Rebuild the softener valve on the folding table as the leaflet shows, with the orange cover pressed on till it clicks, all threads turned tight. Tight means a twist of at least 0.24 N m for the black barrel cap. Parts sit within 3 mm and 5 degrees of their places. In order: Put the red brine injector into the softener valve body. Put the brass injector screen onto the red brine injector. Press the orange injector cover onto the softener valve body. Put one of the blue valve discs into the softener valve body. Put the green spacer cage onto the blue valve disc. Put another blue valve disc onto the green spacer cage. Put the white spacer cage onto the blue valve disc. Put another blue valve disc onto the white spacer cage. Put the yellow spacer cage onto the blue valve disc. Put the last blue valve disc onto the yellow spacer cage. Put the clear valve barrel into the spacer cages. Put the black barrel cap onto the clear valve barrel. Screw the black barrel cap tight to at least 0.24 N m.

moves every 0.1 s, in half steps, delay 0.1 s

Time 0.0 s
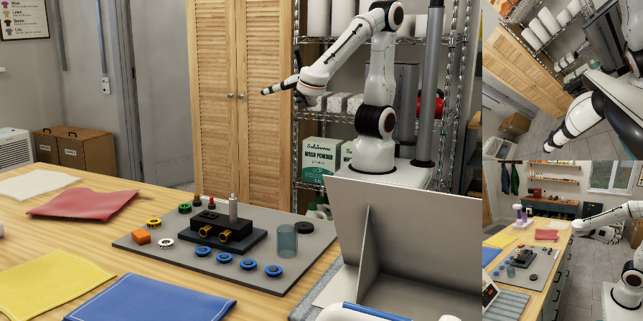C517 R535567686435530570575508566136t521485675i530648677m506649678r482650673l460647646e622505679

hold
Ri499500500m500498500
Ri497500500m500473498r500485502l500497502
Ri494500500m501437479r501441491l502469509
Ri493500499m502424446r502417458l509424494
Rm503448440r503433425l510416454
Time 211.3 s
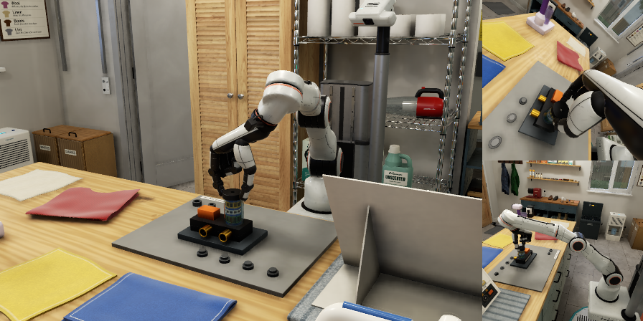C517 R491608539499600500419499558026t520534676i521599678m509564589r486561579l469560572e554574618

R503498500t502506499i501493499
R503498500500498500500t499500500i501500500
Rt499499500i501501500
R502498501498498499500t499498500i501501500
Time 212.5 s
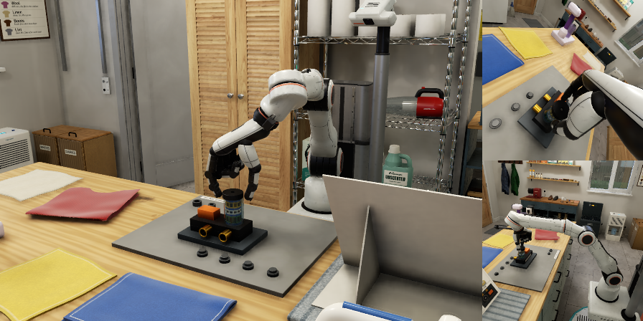C517 R492608539500600502402499520036t521527676i522607677m509561603r486558590l469556580e559558635

R500496503496422499500m500500502r500500503l500500502
R500496506494418500500l500500502
R500494506494418500500r500499502l500500502
R500494506494424500500l501500502
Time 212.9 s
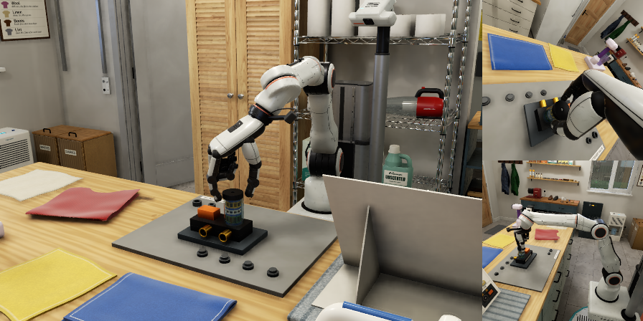C517 R492609539500600502408501461037t521527676i522607678m509562605r486558593l469556582e562550652

R499496504494432500500
R499496504496438499500l501499501
R497496503496442499500
R496496505496442499500
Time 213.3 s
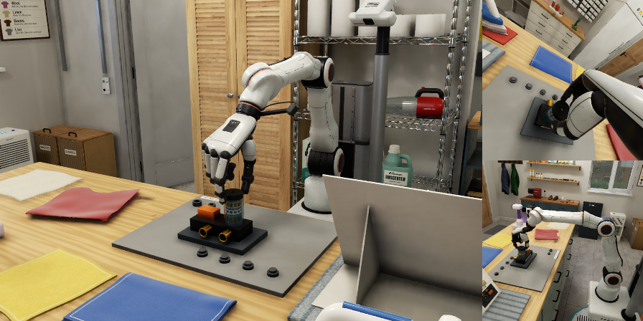C517 R492608539499600502440501420037t521527676i522607678m509562605r486557594l470555584e561548657

R498496506497440497500
R499496504497440497500
R497498503497440497500
R497498503498438499500
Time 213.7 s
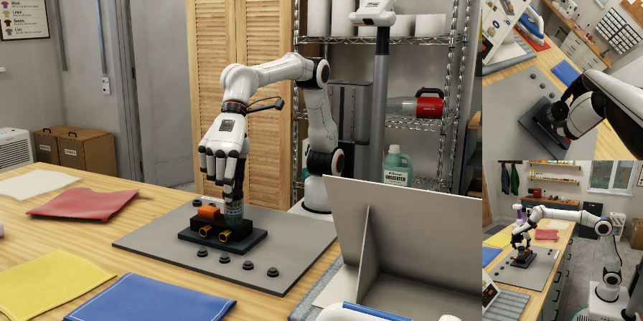C517 R492608539499600501481501402037t521527676i522607678m509562605r486557594l470555584e555550654

R497498503498434499500
R499498504500428497500
R497500503500428497500
R499500502501430496500
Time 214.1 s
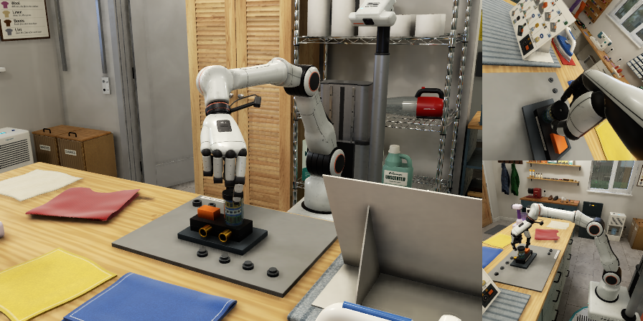C517 R492608539498600500533501406037t521527676i522607678m509562605r486557594l470555584e543558645

R499500504503438497500
R500500503503464497500
hold
hold
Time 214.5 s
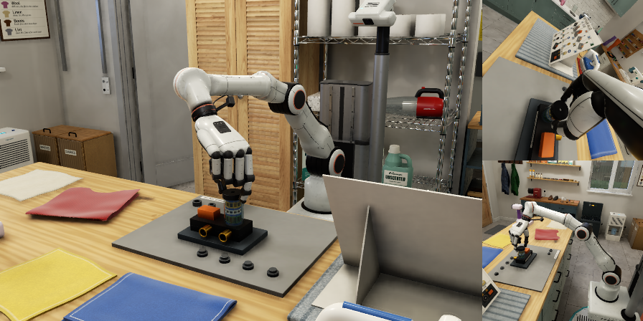C517 R491608539499600500564501423037t521527676i522607678m509562605r486557594l470555584e535567636

hold
Rt501503501i500496500
Rt501505501i500494500
Rt500505500i499494499
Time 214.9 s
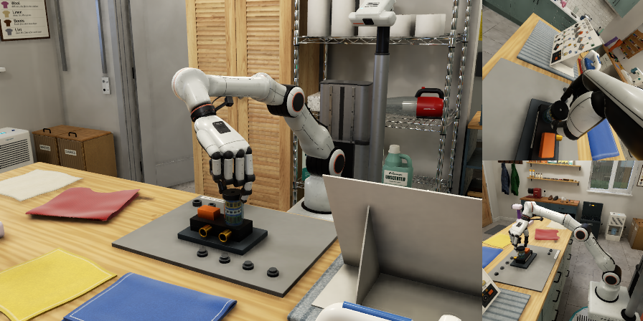C517 R491608539500600501564501423034t521528677i522605678m509562605r486557594l470555584e534568636

Rt500506500i499494500
Rt500505499i500495499r500500499
Rt501511498i502489498m500500496r500500496l500501497
Rt501518496i502483496m500500495l501500496
Rm500500495r500500496l501501496
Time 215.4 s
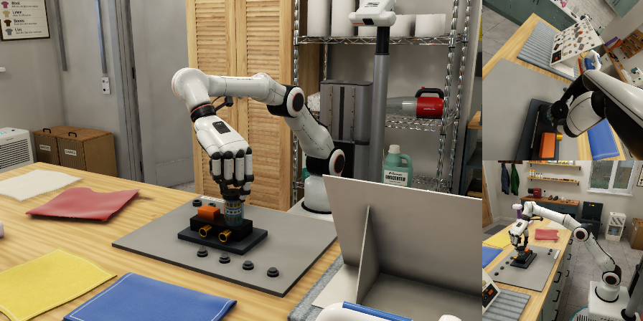C517 R491609539500600501564501423028t521532677i522601678m509562603r486557592l470556582e534568636

R500498503500506500500t501518496i501482496m500500495r500500496l501501496
R502496501500532500500i502482496m500500496r500500496
R502496501499556502500m500500496r500501496l500501497
R503498503499568502500m500500496r500501496l500501497
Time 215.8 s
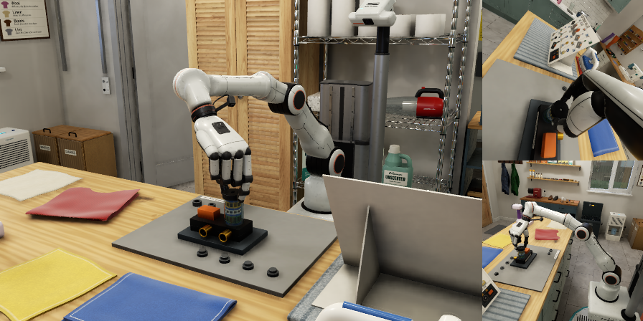C517 R491609539500600502551501414027t522533677i522600678m509562596r486557587l470557578e540561642

R503498503499574502500m500500496r499501496l500501497
R503498503497574503500m500500496r499501496l500501497
R503498503497568503500
R502498501497564503500m500502498r500502498l500501498
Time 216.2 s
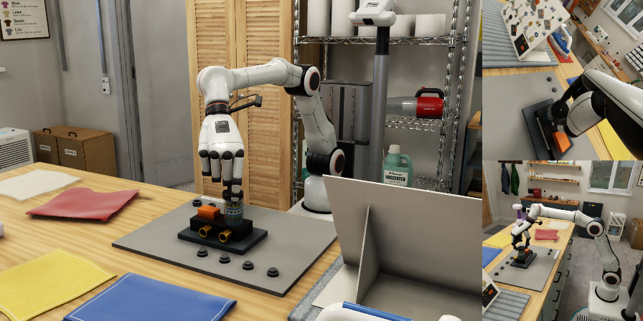C517 R492608539501600501499501400027t521533676i522600678m509562591r486558582l469558574e553551653

R502498501499562504500
R504498501500560503500
R503498500500560503500m500501499r499502499
R502498501500558503500
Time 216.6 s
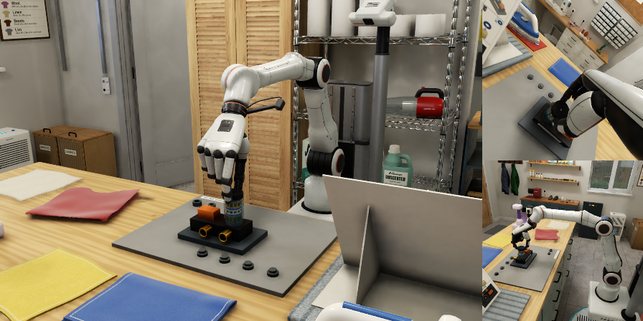C517 R492608539501600500453500412028t520533676i522600678m509564590r486559580l469559572e560548657

R503498500500558503500
R503498500503562503500
R503498500503570503500
R503500500502578501500
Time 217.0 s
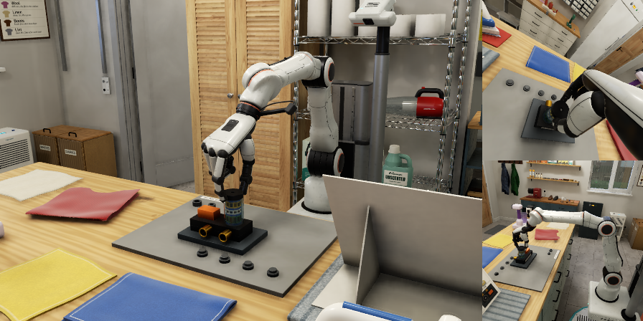C517 R492608539500600499419500442028t520533676i522600678m509564589r485561580l469559572e562549655

R500498500502582501500
R500498500504580501500
R501498498504578501500t504518496
R501498498504574501500
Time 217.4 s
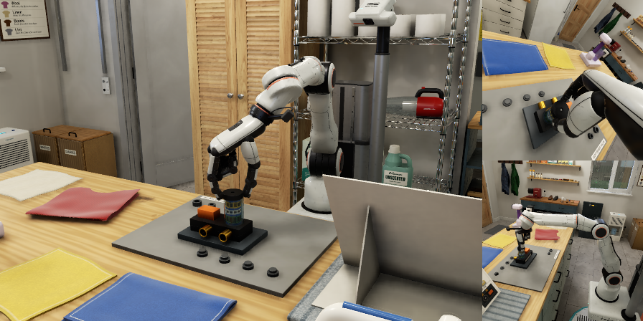C517 R491608539499600498400499500028t520533676i522600678m509564589r485561580l469559572e560555640

R500498500503566500500
R500498500504554498500
R500498500504546498500
R500498500503542500500
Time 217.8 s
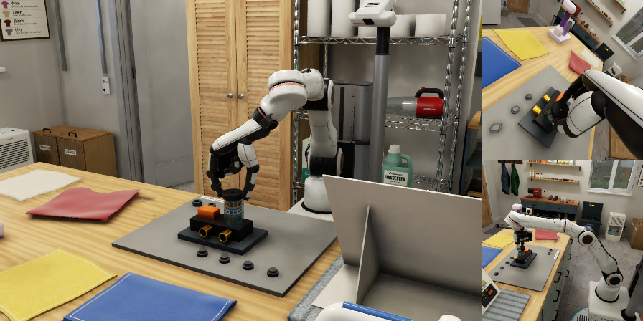C517 R491608539499600499410499545028t521533676i521600678m509564589r485561580l469559572e556567623

R502498501501526498500
R502498501501508498500
hold
hold
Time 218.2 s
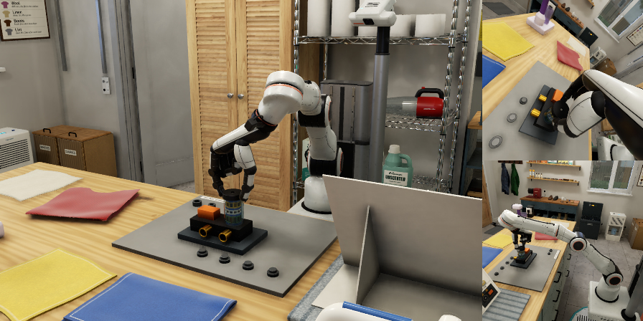C517 R491608539498600500419499558028t521534676i521601678m509564589r485561580l469559572e554573618

Rt502512498i501486497
R502498501500498500500t501504499i501495499
R502498501500496500500t500499500i500501500
R502496501498496499500t500499500
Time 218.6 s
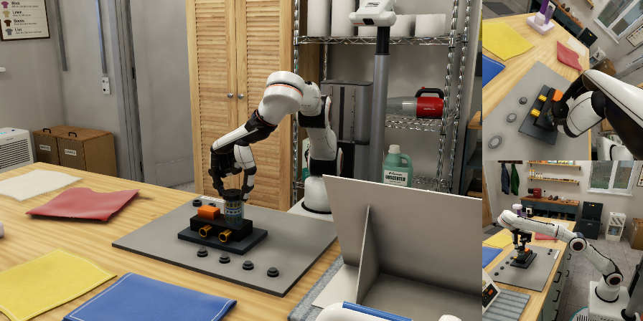C517 R491608539498600500418499557029t521533676i521602678m509564589r485561580l469559572e554573618

R500498503498496499500t500498500i500501500
R500498503500494500500t500497500i500501500
R500496503500478500500t500495500i500504500m500499502r500499502l500499502
R500498503500460500500m500499508r500498506
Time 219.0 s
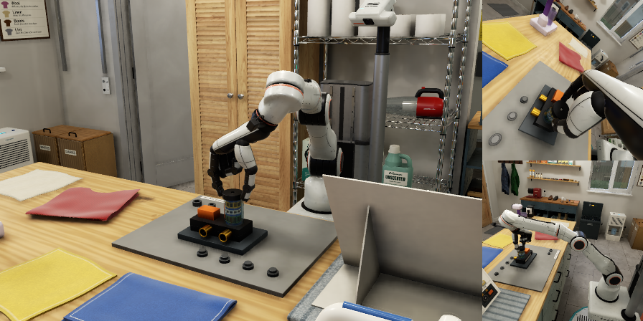C517 R491608538499600500415499553033t521530676i521604678m509564589r485561580l469559572e556569622

R502496504497450500500t500497500i500502500m500499508r500498505l501497507
R503498503497440500500m500500509r500498509l501499504
R502496504497432500500m500499508l502497505
R500496503497424500500m500499507r500499506l501498504
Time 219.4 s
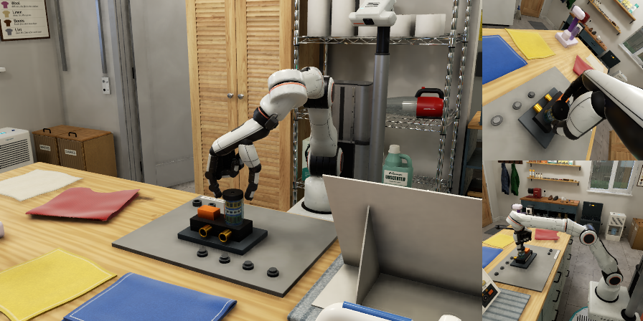C517 R492608538500600501402499520037t521527676i521607678m509563598r486558587l469557578e559559633

R499496504496420502500m500500503l501498504
R500496506494418500500m500500502r500500502l500500502
R500494506496420499500l500501502
R499494504494426500500
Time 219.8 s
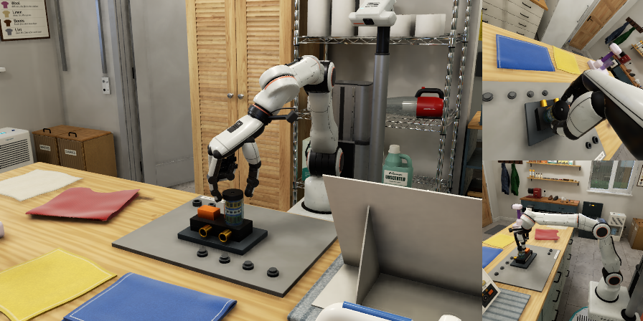C517 R492609539500600502411501454037t521527676i521607678m509562605r486557593l470554583e562549653

R499496504494434500500
R498496506496440499500l501500501
R498496506496440499500
R499498504497440497500
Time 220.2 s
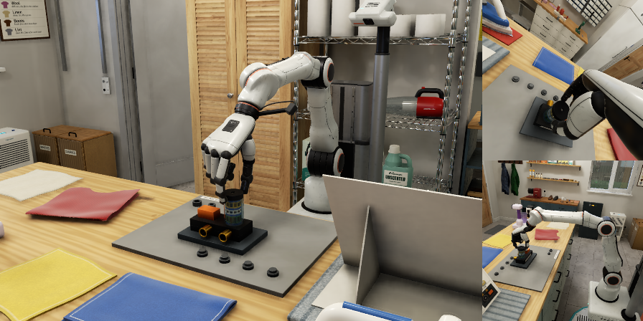C517 R492608539499600501444501417037t521527676i521607678m509562605r486557594l470555584e560548657

R499498504497440497500
R497496503497440497500
R497498503498440499500
R497498503498436499500
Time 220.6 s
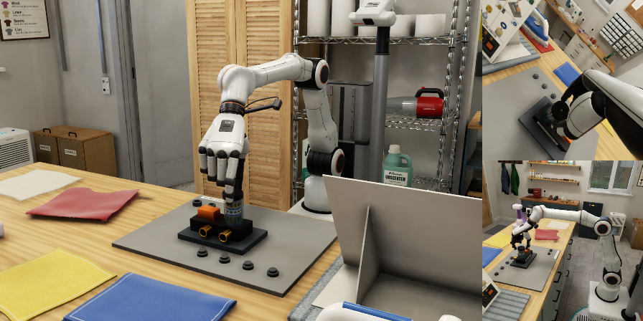C517 R492608539499600501487501401037t521527676i521607678m509562605r486557594l470555585e554551653

R499498504500430497500
R499498504500428497500
R499500502501430496500
R497500503501432496500
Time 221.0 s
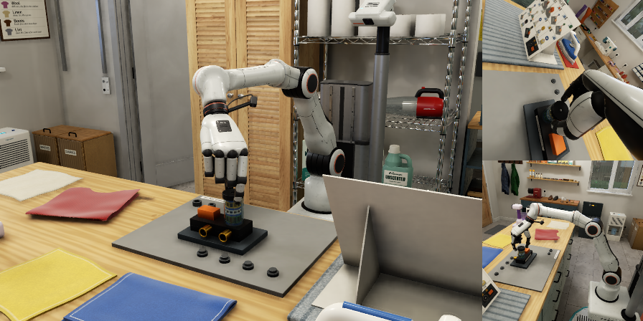C517 R492608539498600500539501408037t521527676i521607678m509562605r486557594l470555585e541560643

R499500504501450496500
R500500503503480497500
hold
R502500501501500498500
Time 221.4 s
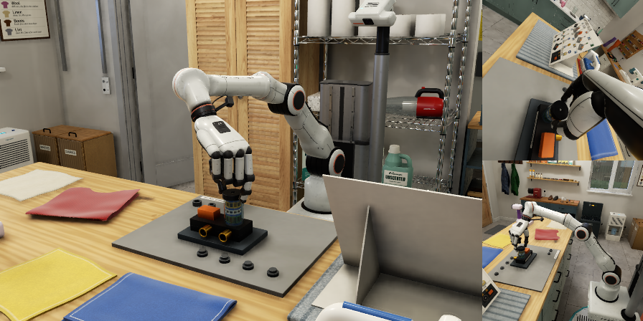C517 R491608539499600500564500423037t521527676i521607678m509562605r486557594l470555585e535567636

hold
Ri500499500
Rt500505500i500494500
hold
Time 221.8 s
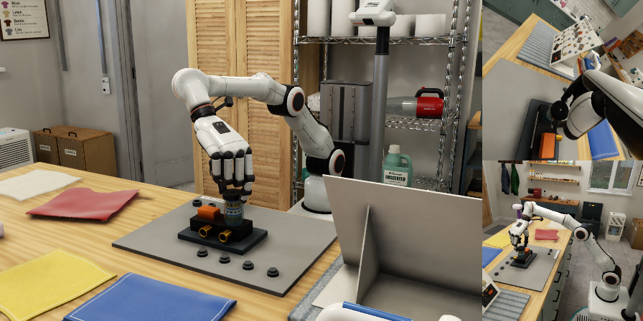C517 R491609539500600500564500423035t521528676i521605678m509562605r486557594l470555585e534568636

Ri500494500
Rt500504500i500495500
Ri500499500
Rt501504500i501494499m500500499l500500499
Rt502513497i502484496m500500496r500501496l500501497
Rt502522495i503475494m500499495r500500496l501501496
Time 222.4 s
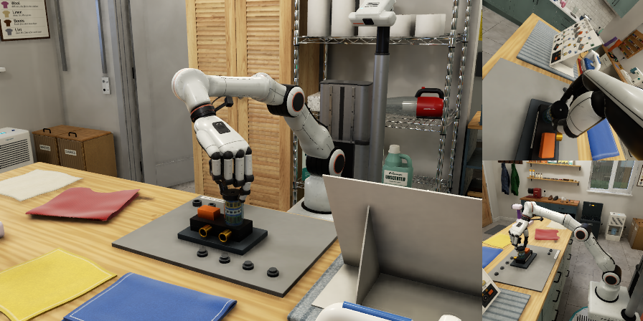C517 R491609539500600500564500423028t521532677i522601678m509562605r486557593l470555584e534568636

R502498504500516500500t502523494i503475493m500500495r500500496l501501496
R502498504500544500500t502524494i503475493m500500495r500500496l501501496
R502498504499562502500m500500496r500501496
R503496503499570502500m500500496r500501496l500501497
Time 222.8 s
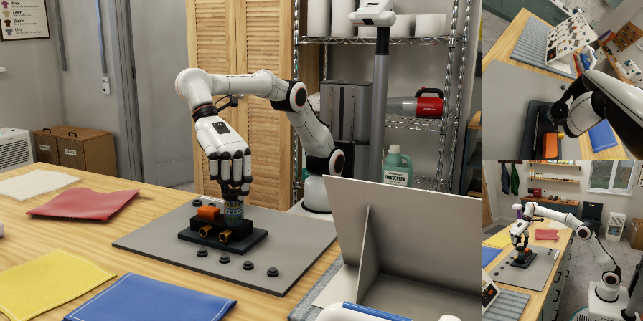C517 R492609539501600501546501411026t520533676i522599678m509562598r486557587l470557579e542559643

R502496501499572502500i503476494m500500496r500501496l500501497
R502498501497570503500t505523495m500500496r500501496l500501497
R503498503497566503500t505522495i502478494m500500496r500501496l500501497
R503498503499564504500t505521496i502478495m500501497l500501497
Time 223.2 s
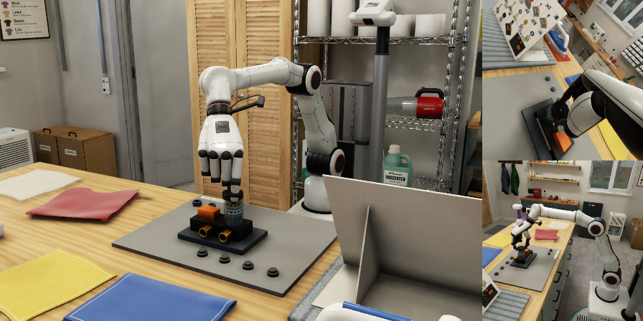C517 R492609539501600501494501400026t519533676i522599678m509562592r486558582l469558575e554551654

R503498503500562503500t506520496i502479495m500502498r499502498l500501498
R503498503500560503500i502480495m500502498
R502498501500558503500t507517497i502481496r499502499
R502498501500560503500t506515497i502483496
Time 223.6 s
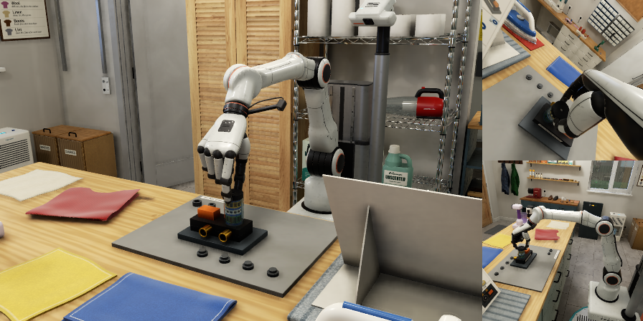C517 R492608539501600500450500413026t519534676i521599678m509564589r486560580l469559572e560548657

R502500501500562503500t506514497i502484496
R500498503503566503500t506511498i501488497r500501499
R500498503503574503500t507513498i500486497
R500498503503584503500t508517497i501482496
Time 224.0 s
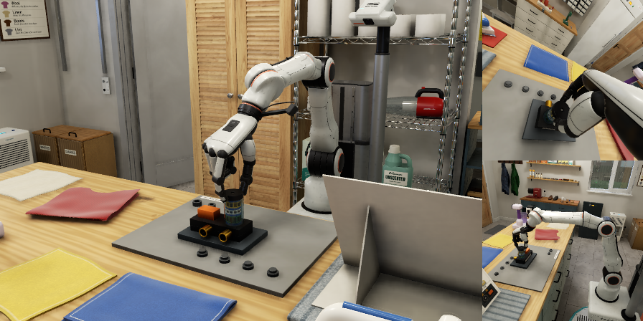C517 R492608539500600499416500446027t517534676i523599678m509564589r485561579l469559572e562549653

R500498503503586503500t511519496i501480495
R502498501502574501500t508518496i501481495
R500498503503542500500t512517497i501482496
R502498504t516517497i500482496
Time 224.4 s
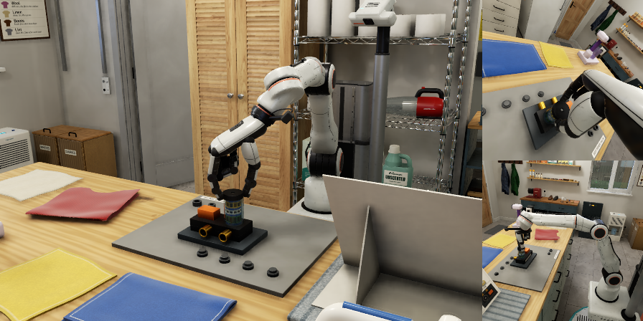C517 R492608538499600498400499498027t513534676i523599678m509564589r486561579l469559572e561554642

R502498504503506500500
hold
Rt515517497i500483496
Rt509510499i499489498
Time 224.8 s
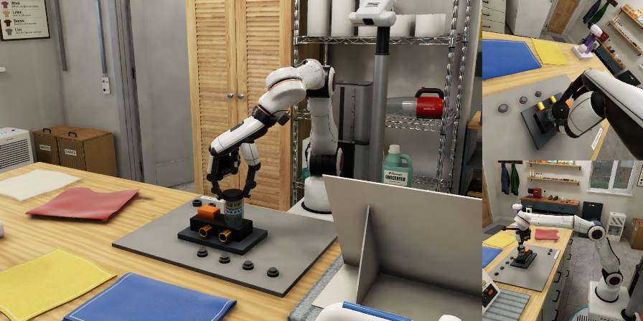C517 R491608538499600499400499499027t515534676i523600678m509564589r486561579l469559572e561554641

Rt502502500i500498500
Rt500499500i500501500
Rt500499500i500501500
Rt500498500i500501500
R500498503t500497500i500501500
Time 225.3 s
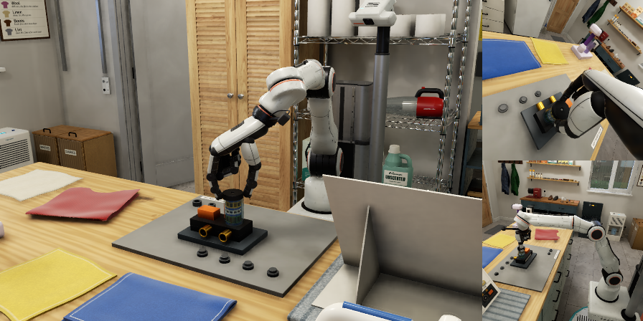C517 R492608538499600499400499501031t515532676i523603679m509564589r486561579l469559572e561554641

Rt502492500i499507500m500499505r500498503l501498503
Rt504488500i498514499m500498510r500499505l500498505
Rt505487500i499514499m500497511r500496506l501497508
Ri499507500m500500508r500498508l501498506
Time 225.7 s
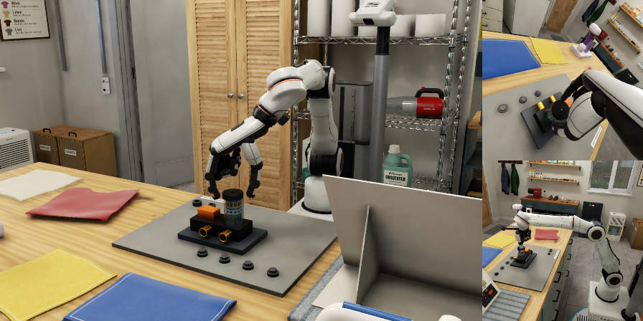C517 R492608538499600500400499501048t519520676i522616678m509561598r486559585l469557577e561555641

Rt503496500m500500506r500500505l500500504
Rr500501505l501500502
Ri500499500m500500503r500500503l501500502
Rr500500503l501500502
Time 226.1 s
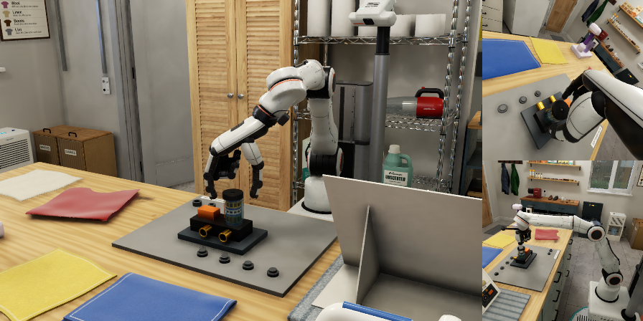C517 R492608538499600500400499501053t521516676i521617678m509561605r486558592l470556582e561555640

R500496503r500499502l500500502
hold
R500492503
R500478503
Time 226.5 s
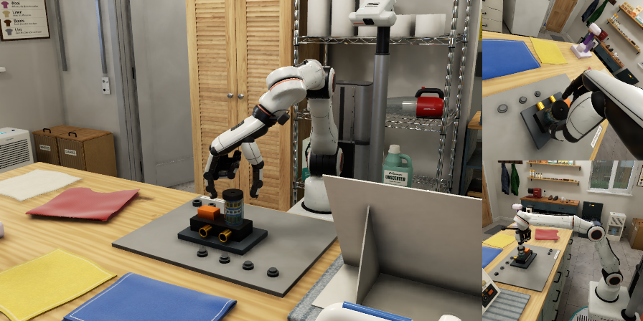C517 R492607538499600500400499501053t521516676i521617678m509562605r486557594l469556584e561555640

R500462506497498500500
R502446510492496501500
R504442520483492499500
R509446529470486498500
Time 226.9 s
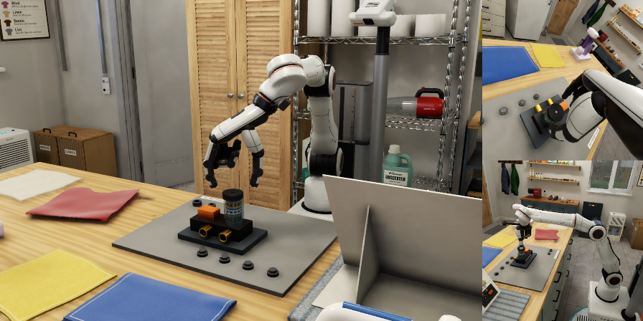C517 R492597540499600493400499498053t522516676i521617678m509562605r486557594l469556584e562552646

R513454537463484497500
R517460548459484496500
R518466552457484495500
R523472559458484493500
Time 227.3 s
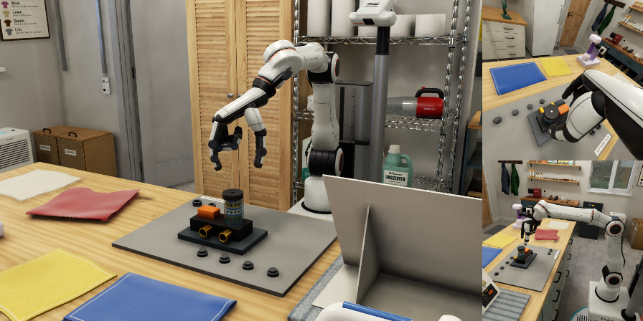C517 R496589547504594465401499485053t522516676i521617678m509562605r486557594l469556584e571544672

R525476563462484492500
R525480560470488493500
R523484551478492495500
R514492530488496498500
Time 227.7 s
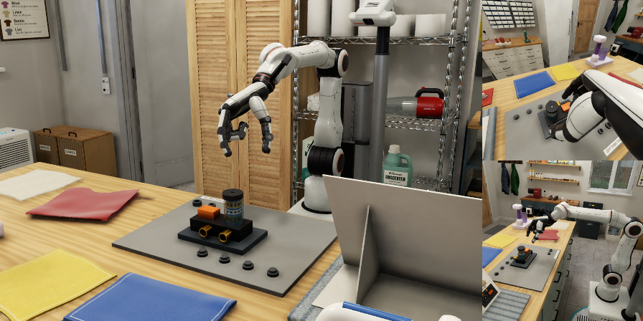C517 R502584558513583445403499475053t522516676i521617678m509562605r486557594l469556584e582545691

hold
R499502502501500498500
R500500500
hold
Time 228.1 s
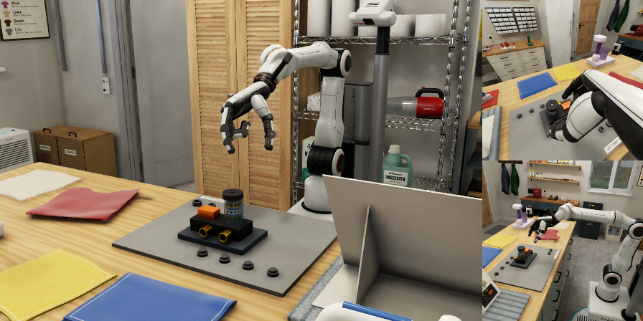C517 R503584559513582444403499475053t522516676i521617678m509562605r486557594l469556584e583545693

hold
hold
hold
hold
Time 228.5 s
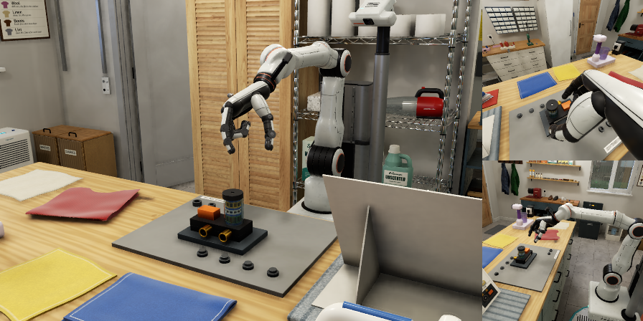C517 R503584559513582444403499475053t522516676i521617678m509562605r486557594l469556584e583545693

hold
hold
hold
hold
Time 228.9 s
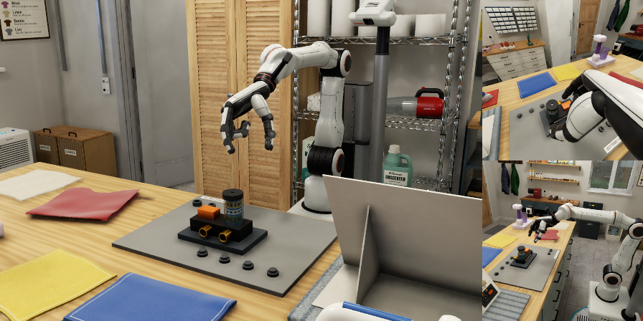C517 R503584559513582444403499475053t522516676i521617678m509562605r486557594l469556584e583545693

done
